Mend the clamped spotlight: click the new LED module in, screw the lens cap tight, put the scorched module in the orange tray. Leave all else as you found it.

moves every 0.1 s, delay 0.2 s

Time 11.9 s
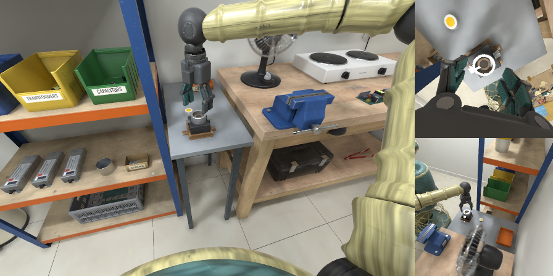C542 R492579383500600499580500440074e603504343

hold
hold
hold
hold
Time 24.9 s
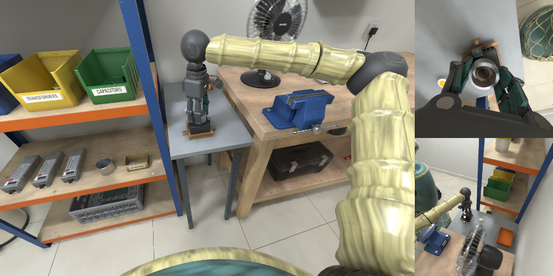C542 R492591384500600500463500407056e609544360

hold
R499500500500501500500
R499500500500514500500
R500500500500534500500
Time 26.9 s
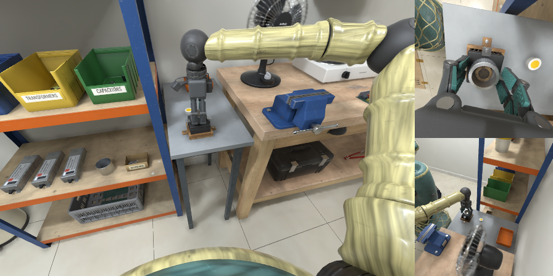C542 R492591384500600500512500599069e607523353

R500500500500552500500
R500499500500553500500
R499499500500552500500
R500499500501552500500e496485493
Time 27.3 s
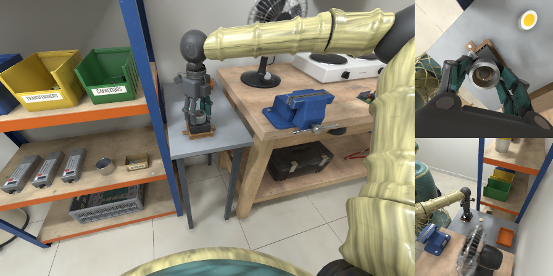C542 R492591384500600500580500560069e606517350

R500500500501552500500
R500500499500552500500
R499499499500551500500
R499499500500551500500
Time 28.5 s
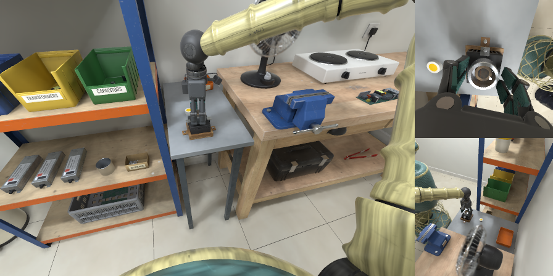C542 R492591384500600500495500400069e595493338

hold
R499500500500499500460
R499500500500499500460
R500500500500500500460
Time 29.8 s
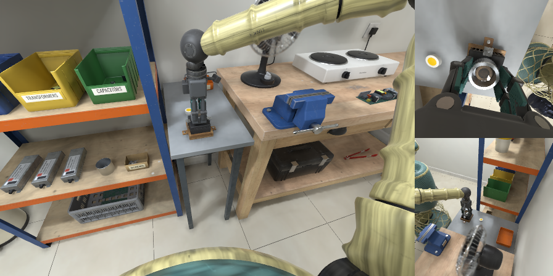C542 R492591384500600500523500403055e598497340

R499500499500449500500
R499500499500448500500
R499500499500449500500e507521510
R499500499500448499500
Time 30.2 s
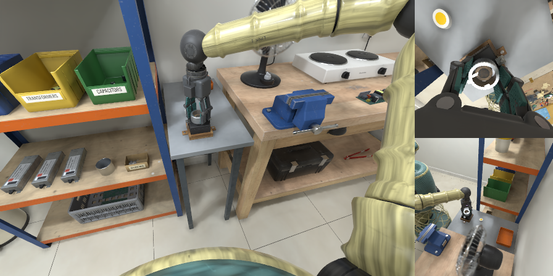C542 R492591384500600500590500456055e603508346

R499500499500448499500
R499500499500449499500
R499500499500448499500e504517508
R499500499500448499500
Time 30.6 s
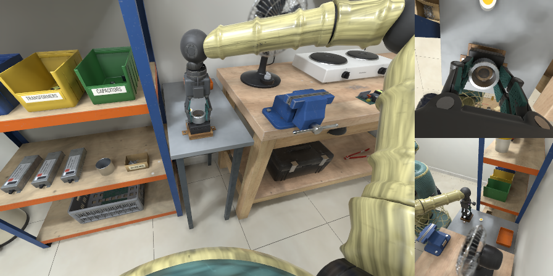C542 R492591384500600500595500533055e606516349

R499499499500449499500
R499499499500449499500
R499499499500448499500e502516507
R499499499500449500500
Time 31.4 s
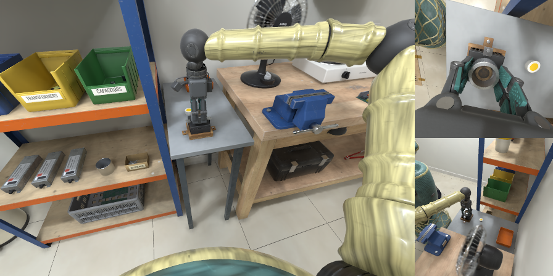C542 R492591384500600500477500597055e608528354

R499498499500449500500
R499498499500450500500
R498497499500449500500e500513505
R499497499500448500500
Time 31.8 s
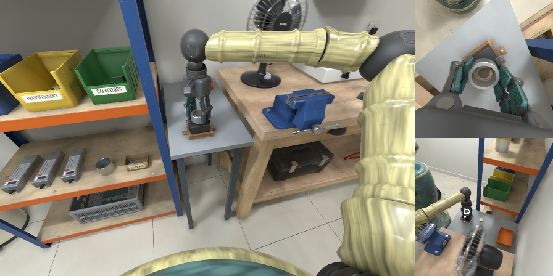C542 R492591384500600500415500553055e609533356

R499497499500455500500
R499498499500475500500
hold
hold
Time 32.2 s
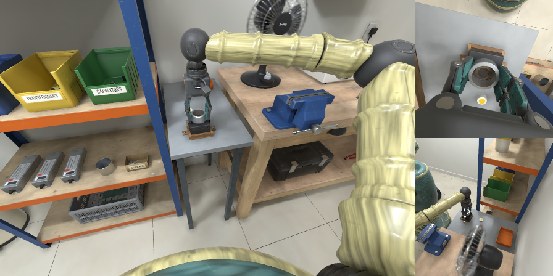C542 R492590384500600500403500476055e609538358

hold
R500492499500501500500
R501485500500503500500
R505484501500511500500
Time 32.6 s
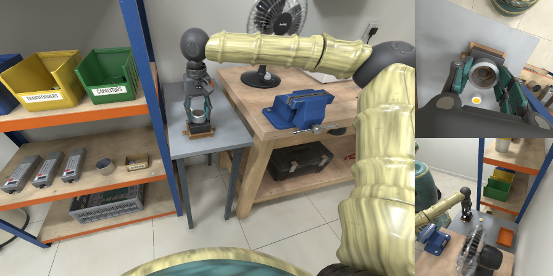C542 R492590384500600500403500474055e609538358

R511487502500520500500
R516492503500527500500e512496492
R518496503500530500500e514498491
R518498503500531500500e515497490
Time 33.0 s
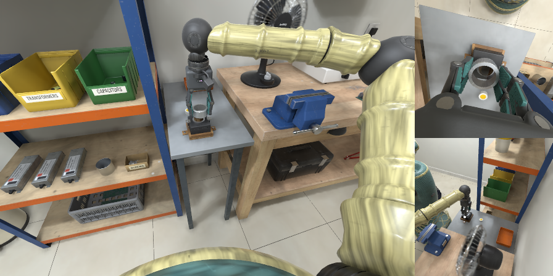C542 R496584385500600500400500496055e613535355

R519499503500531500500e515497490
R519500504500532499500e515497490
R519502504500532499500
R518504503500531500500
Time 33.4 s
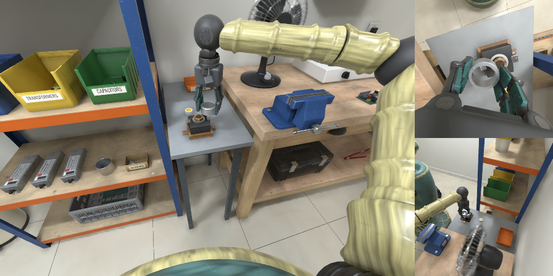C542 R504583386500600500410500543055e619534351

R517506503500531500500
R515509502500531500500
R514513502500532500500
R511515502501532500500e510505495
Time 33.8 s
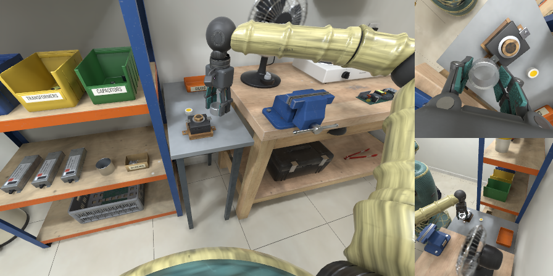C542 R512586388500600500440500580055e625533346

R508516502500531500500
R505519501500529500500
R503519500500526500500
R502515500500517500500
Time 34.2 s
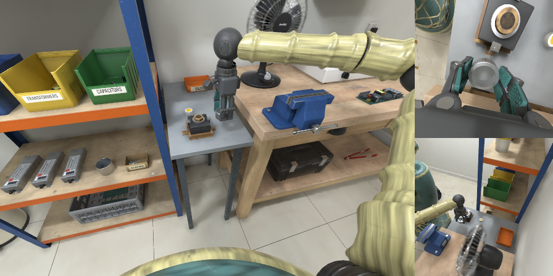C542 R517593389500600500485500599055e628535345

R501510500500507500500
R500505500
R499501499500501500500
hold
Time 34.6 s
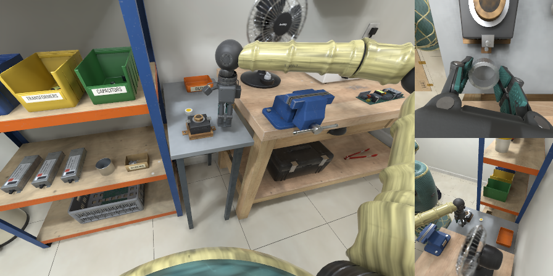C542 R518599389500600500506500600055e629536345

hold
R500508501
R500516501
R500517501
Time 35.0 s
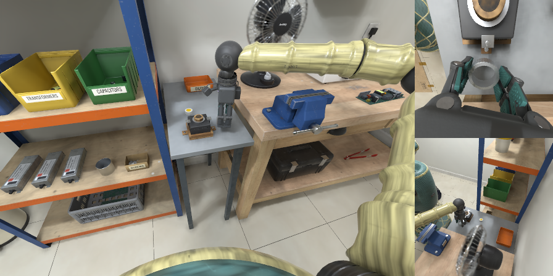C542 R518599389500600500507500600055e629536345

R500512500
R499505499
hold
hold
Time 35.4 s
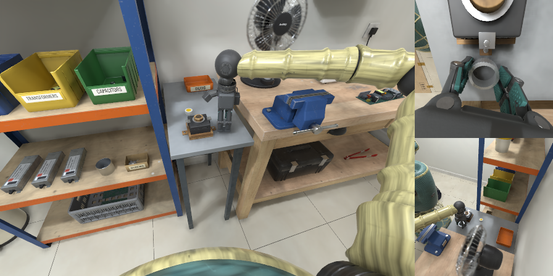C542 R518606389500600500507500600055e629538346

hold
R500501500501500500514
hold
R500501500500500500500
hold
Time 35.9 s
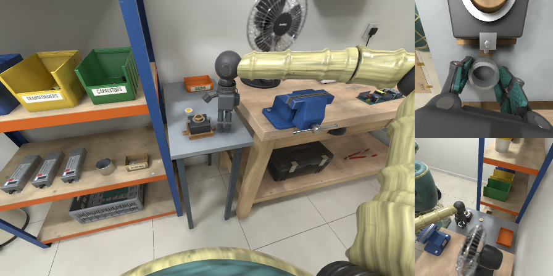C542 R518606389500600500507500600069e629538346

R499494499
R499486499e501499499
R499478500503505502500
R499472501509513505500
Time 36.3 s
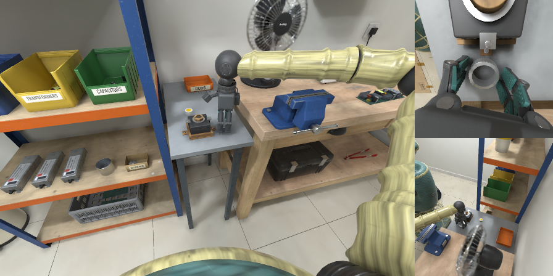C542 R518603389500600500507500600069e629538345

R497468500514520508500
R495468499515524510500
R490471499515524512500
R486473498515524514500
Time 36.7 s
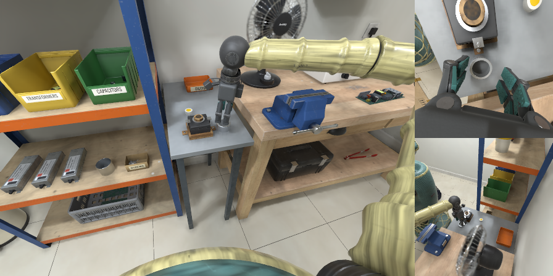C542 R516590389492598519535485593069e634534339

R481477497514524517500
R476483496514523519500e500498498
R472491495513522520500e495500504
R470497494512521521500e491500508
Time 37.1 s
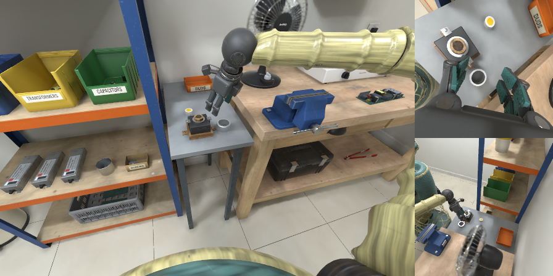C542 R508580388481587545570480569069e636530336

R470500494511518521500e488501511
R472503494509515519500e486503514
R477505495507510514500
R486506497504505508500
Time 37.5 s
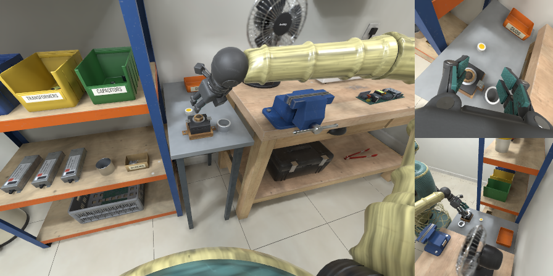C542 R496580386473571565590495543069e631530341

R493505498
hold
hold
hold
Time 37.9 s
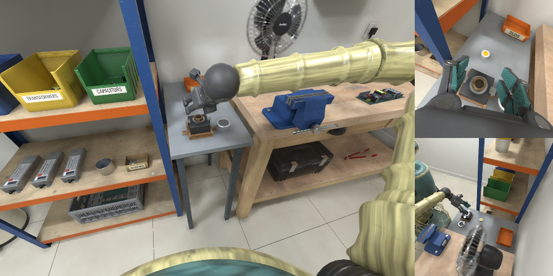C542 R492582385471567568592500539069e628531344

hold
Re498490496
Re497480492
Re496477491
Re496476490
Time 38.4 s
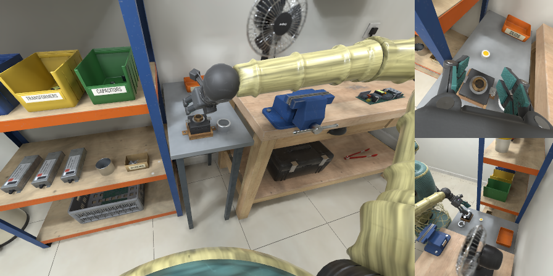C542 R492582385471567568592500539069e627527342

R500500500e494476490
Re495476489
Re493476489
Re492476489
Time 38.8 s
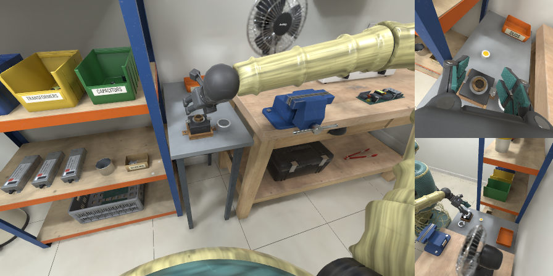C542 R492582385471567568592500539069e625517337

Re491475488
Re492479490
hold
R500500500
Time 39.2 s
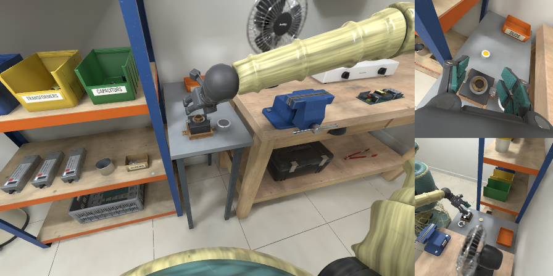C542 R492582385471567568592500539069e622507333

hold
hold
R499501499500500500475
R500508500
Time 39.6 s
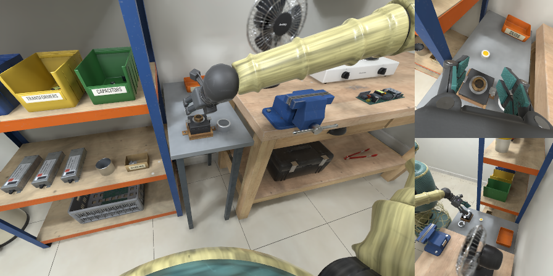C542 R492582385471567568592500539069e622506332

R500514500
R499515500
R499511500
R500505499
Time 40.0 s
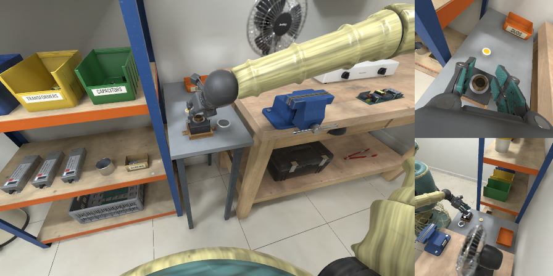C542 R492587385471567568592500539044e621508335

R500501499
hold
R499500500
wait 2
R500500500500500500460
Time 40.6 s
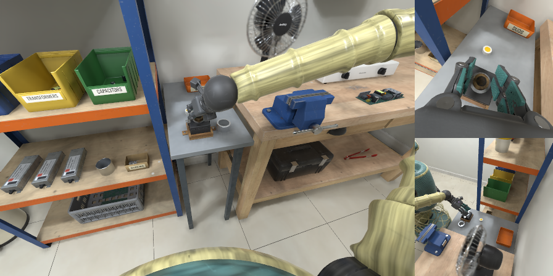C542 R492588385471567568592500539044e621509335

R500500500500500500460
R500500500500500500460
R499500499500500500466
hold
hold
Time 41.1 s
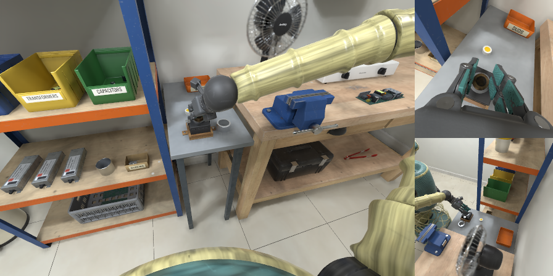C542 R492588385471567568592500539033e621509335

R499496500
R499489500
R499484506
R499487516500501500500
R498492531
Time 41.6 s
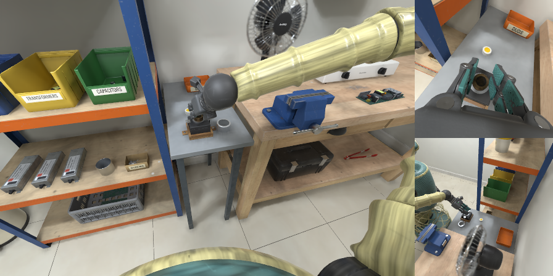C542 R492585385471567568592500539033e621507334

R497496543500501500500
R496498549500502500500
R496499552501502500500
R496500552501502500500
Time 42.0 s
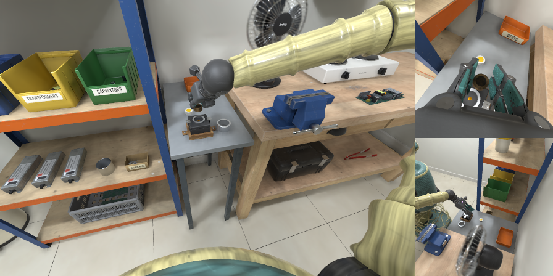C542 R491582401472568568593500538033e618508337

R497501552501502500500
R497502553501502500500
R496502553501502500500
R496502553500502500500
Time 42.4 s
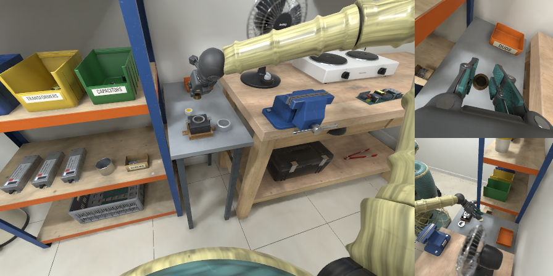C542 R489583424474567569594500535033e610509343

R496501553501502500500
R497502553501502500500
R497503552501503500500
R496503552e476515518
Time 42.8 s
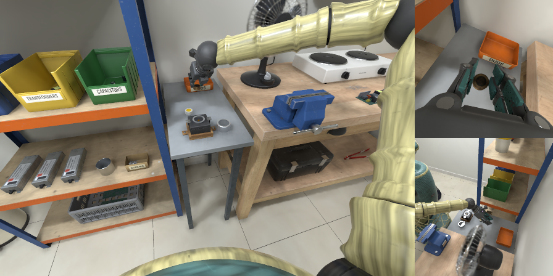C542 R488584444476568570595500532033e603512349

R496503552501502501500e476518519
R496503551501502501500
R497504549501502500500
R497504541
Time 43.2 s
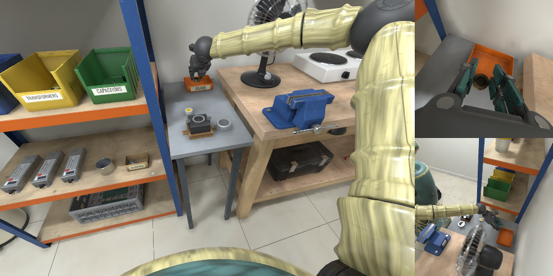C542 R487585470479568570596500529033e589519358

R497504532501501500500
R498503522
R499504512
R500502505
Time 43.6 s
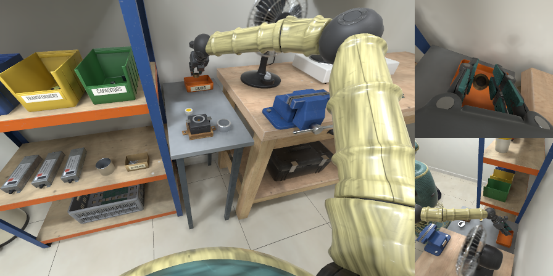C542 R485587487480568571596500527033e580525364

hold
hold
hold
hold
R503508495
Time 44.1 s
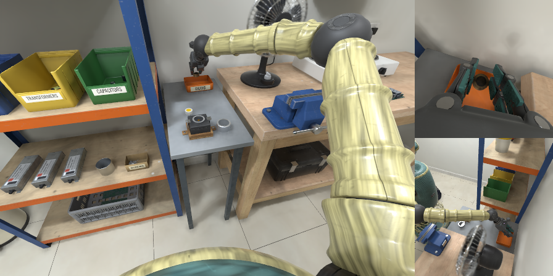C542 R485588490480567571596500527033e579526364

R506516492
R505523493
R503525496
R501522499
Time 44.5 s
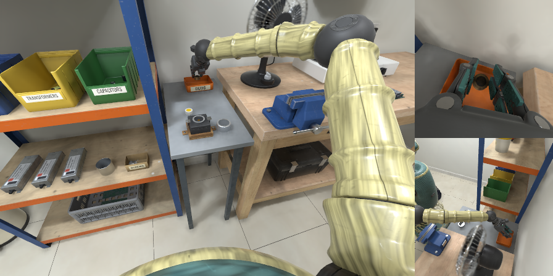C542 R487594487480567571596500527033e581527364

R500514500
R499506499
hold
hold
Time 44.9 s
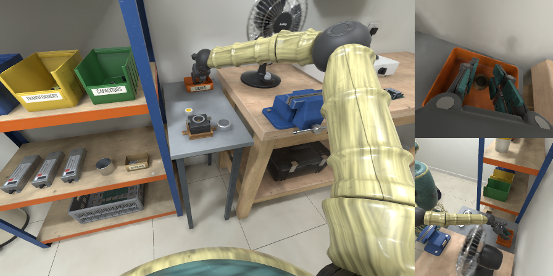C542 R487601487480567572596500527033e581530365

hold
R500500500500500500514
hold
hold
hold
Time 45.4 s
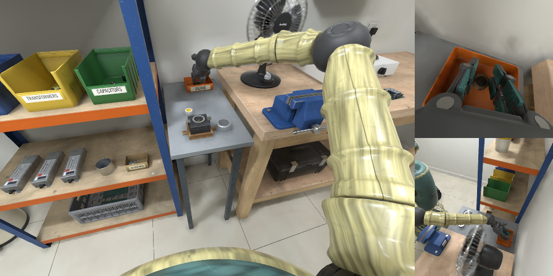C542 R488601487480567571596500527045e582530365

R499495499
R499487498
R499478491
R498472482
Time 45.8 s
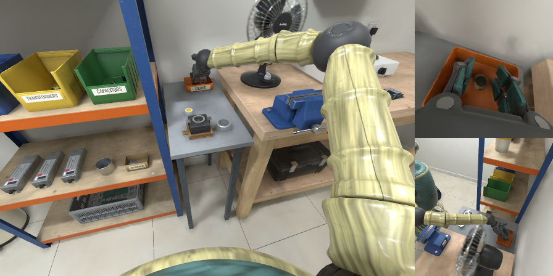C542 R487600487480567571596500527048e582529364

R496474470
R495481459
R495490453
R494497449500500500500
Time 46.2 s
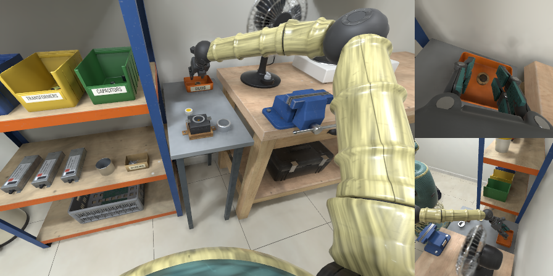C542 R486589477480567572596500527048e587520359

R493502448
R493504448
R494506448
R494508448
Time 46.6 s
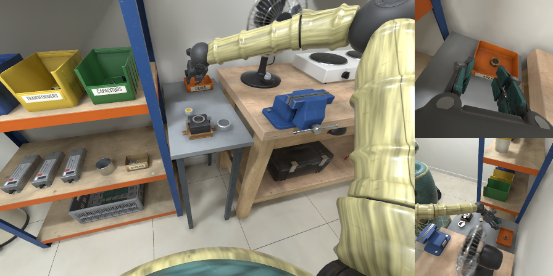C542 R484588454480566572596500527048e594513353

R494509449500500500500
R494509452
R494509458
R495509465
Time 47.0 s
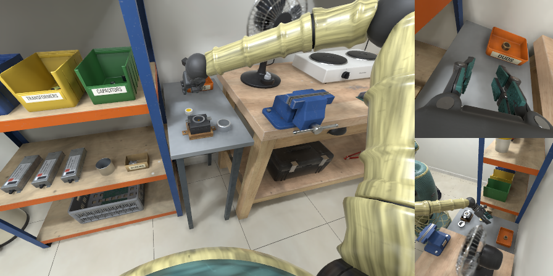C542 R481591432480566573596500527048e597510350

R496508476
R498507486
R499505493
hold
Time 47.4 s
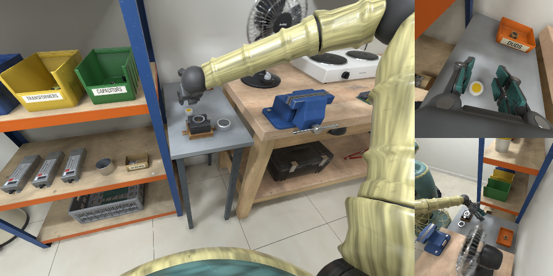C542 R479595419480566573596500527048e598509349

hold
hold
R500508500
R500515500
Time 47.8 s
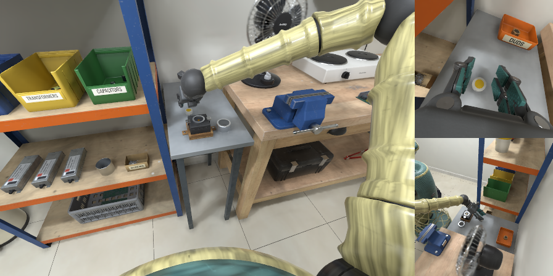C542 R479596418480566572596500527048e597509350

R500516500
R500511500
hold
R499502500
